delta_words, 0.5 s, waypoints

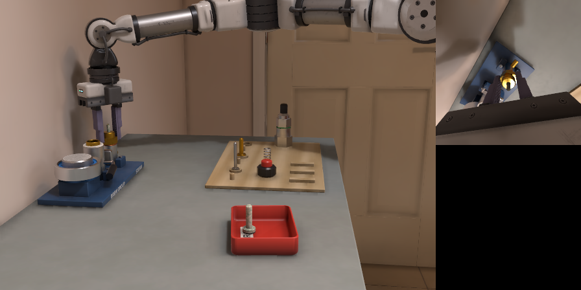R -249 276 1127, 0 100 -1, 77 0 64, 31. Base. Camera 360, 0 26 97, 100 2 0

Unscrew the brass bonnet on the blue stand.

R right 1 down 1 ccw 48 tipleft 1 close 31 B499500500
